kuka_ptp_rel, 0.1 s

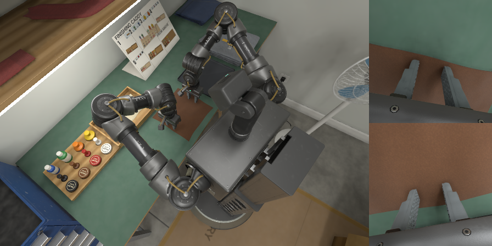R joints 111 24 -115 128 -65 5 94, 423 -153 18, 0 0 -100, 99 14 0, 36. L joints 108 3 -106 121 -69 8 125, 395 52 17, 0 0 -100, 99 14 0, 35. Torso joints 590. Base. Camera -5 320 958, 34 -31 -89, -73 -68 -4

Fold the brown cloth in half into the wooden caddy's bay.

R: PTP_REL {A1 -0.21, A2 0.00, A3 -0.08, A4 0.01, A5 0.02, A6 -0.25, A7 -0.02}
L: PTP_REL {A1 -0.08, A2 -0.11, A3 -0.02, A4 -0.08, A5 0.01, A6 -0.06, A7 0.03}
